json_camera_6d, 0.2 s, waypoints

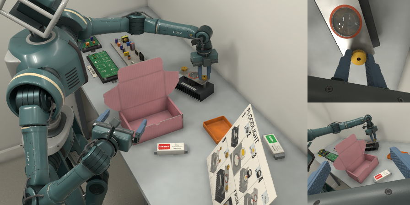R -86 49 1370, 32 -50 80, 94 24 -22, 110. L 224 -116 2013, 7 80 60, 98 -17 12, 26. Base. Camera 1267, -7 -79 -61
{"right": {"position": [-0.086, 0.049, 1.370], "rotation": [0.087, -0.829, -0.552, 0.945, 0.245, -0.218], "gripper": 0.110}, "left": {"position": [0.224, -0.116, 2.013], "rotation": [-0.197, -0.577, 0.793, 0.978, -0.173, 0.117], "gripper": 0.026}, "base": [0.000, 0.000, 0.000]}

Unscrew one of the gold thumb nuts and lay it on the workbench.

{"right": {"position": [-0.086, 0.049, 1.370], "rotation": [0.087, -0.829, -0.552, 0.945, 0.245, -0.218], "gripper": 0.110}, "left": {"position": [0.224, -0.118, 2.012], "rotation": [-0.636, -0.428, 0.642, 0.769, -0.423, 0.480], "gripper": 0.000}, "base": [0.000, 0.000, 0.000]}
